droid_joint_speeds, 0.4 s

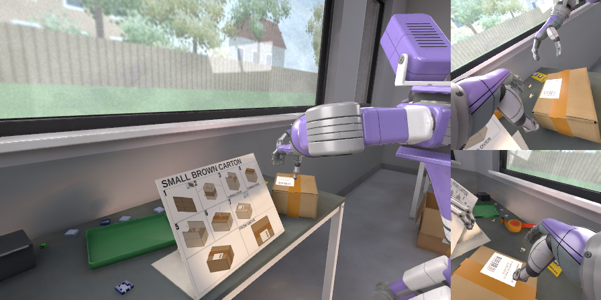R joints 86 52 -54 111 71 -57 35, 536 -92 231, -4 39 -92, 91 40 13, 75, tips 15 2 124, 21 92 125, 4 92 125, -13 92 122. L joints 122 69 -107 138 34 -39 69, 453 106 209, 20 -27 -94, -84 46 -31, 75, tips 15 -2 125, 21 -91 125, 4 -92 125, -13 -92 121. Torso joints 405. Base. Camera 81 956 477, 60 -77 -22, -78 -62 2

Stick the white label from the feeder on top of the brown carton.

[0.16, 0.03, 0.12, -0.31, 0.36, -0.14, -0.37, 0.22, 0.000, 0.000, 0.000, 0.000, 0.000, 0.000, 0.000, 0.000, 0.000, 0.000, 0.000, 0.000, 0.27, -0.02, 0.10, -0.04, 0.51, -0.07, -0.24, 0.22, 0.000, 0.000, 0.000, 0.000, 0.000, 0.000, 0.000, 0.000, 0.000, 0.000, 0.000, 0.000, 0.000, 0.000, 0.000, 0.000]
